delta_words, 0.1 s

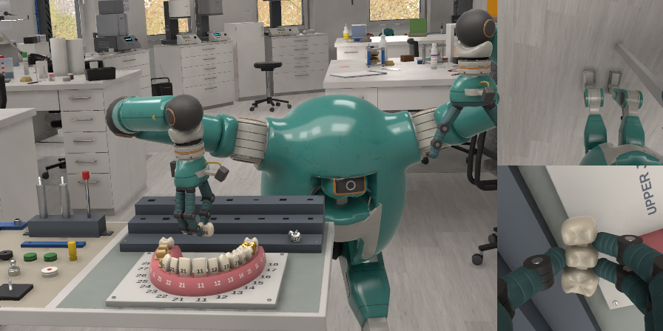R -120 435 1389, 5 99 10, -46 11 -88, 19, tips 0 -18 145, 12 18 147, -12 18 147. L 426 302 1382, 0 100 0, -100 0 -3, 126, tips 0 75 145, 12 -74 147, -12 -74 147. Base. Camera 510, -1 22 97, 100 4 0

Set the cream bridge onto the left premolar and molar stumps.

R left 23 up 14 near 46 cw 22 close 15t500508498i500493498m500494498 L right 0 B500500500
